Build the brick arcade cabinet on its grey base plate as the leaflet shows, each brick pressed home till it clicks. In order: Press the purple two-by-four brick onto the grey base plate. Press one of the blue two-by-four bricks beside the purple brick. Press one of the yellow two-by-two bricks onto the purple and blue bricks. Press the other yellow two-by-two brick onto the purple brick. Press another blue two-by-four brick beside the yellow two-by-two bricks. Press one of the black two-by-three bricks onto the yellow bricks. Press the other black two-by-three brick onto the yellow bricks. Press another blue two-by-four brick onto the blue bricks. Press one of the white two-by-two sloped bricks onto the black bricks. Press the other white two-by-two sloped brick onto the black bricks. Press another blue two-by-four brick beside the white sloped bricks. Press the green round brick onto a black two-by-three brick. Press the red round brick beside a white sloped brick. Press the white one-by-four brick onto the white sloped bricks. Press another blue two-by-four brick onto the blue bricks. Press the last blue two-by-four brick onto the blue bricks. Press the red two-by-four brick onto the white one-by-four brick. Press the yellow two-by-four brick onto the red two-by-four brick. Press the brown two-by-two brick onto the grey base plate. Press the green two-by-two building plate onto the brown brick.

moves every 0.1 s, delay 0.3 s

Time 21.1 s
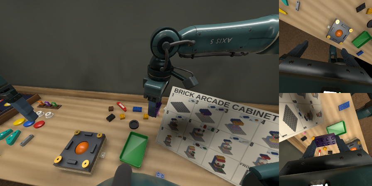C537 R517563314500600501455500411062e591506302 L408557290500600500599500515110e368523230

R553487510499495499500 L484508497
R553487510499495499500
R553487510500496499500e525515474 L500499501501500500500
R553487510500496500500e522515474
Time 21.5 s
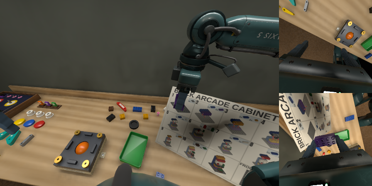C537 R539557317499600501461501408062e609511292 L393565286500600499599500515110e366536221

R552487509500496500500e518515477 L500500500
R552487509500495499500e515514480
R553486510500495499500
R553486510500496499500e509505483
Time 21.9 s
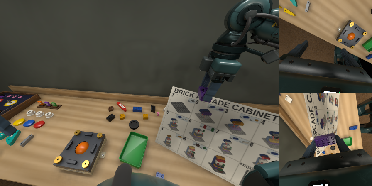C537 R561551321499600500467500406062e621519281 L391566286500600500599500515110e366537220

R553486509499496499500e507494479 L500500500
R553487509500495499500e504487479
R553489510500495499500e503489482
R553493510500496499500e502492487
